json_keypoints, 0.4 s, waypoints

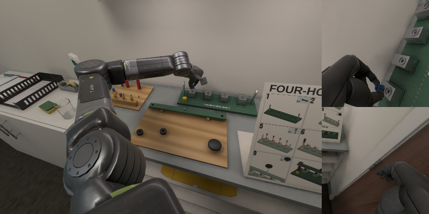R 348 -363 311, 0 0 -100, 100 0 0, 96, tips 15 -12 123, 21 106 124, 4 106 125, -13 107 122, -28 104 102. L 481 557 87, 10 29 -95, -96 -21 -17, 2, tips 16 -34 124, 16 -58 125, 7 -44 66, -10 -42 59, -22 -40 53. Base. Head 62 39. Camera 72 76 493, 31 69 -66, 88 -47 -7
{"right": {"points": [348.1, -362.7, 431.4, 290.1, -362.7, 311.4, 406.1, -362.7, 311.3], "thumb": [15.0, -12.0, 123.1], "index": [21.1, 105.6, 124.2], "middle": [3.9, 106.2, 125.3], "ring": [-12.5, 106.7, 121.6], "little": [-28.2, 104.4, 102.2]}, "left": {"points": [468.3, 522.4, 201.1, 469.9, 554.4, 84.9, 491.4, 559.2, 88.7], "thumb": [15.6, -33.7, 124.4], "index": [15.9, -58.1, 125.0], "middle": [6.6, -44.1, 66.3], "ring": [-9.6, -41.8, 59.2], "little": [-21.8, -40.2, 53.4]}, "base": [0.0, 0.0, 0.000], "head": [1.085, 0.684]}

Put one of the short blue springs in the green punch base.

{"right": {"points": [347.8, -362.8, 431.4, 289.8, -362.8, 311.4, 405.8, -362.8, 311.4]}, "left": {"points": [467.0, 523.1, 196.3, 470.1, 555.2, 80.3, 489.3, 559.5, 83.8], "thumb": [16.0, -37.9, 123.5], "index": [16.6, -53.7, 123.7], "middle": [6.6, -44.0, 66.1], "ring": [-9.7, -41.1, 58.9], "little": [-21.6, -40.2, 53.2]}, "base": [-0.1, 0.1, 0.000], "head": [1.082, 0.683]}
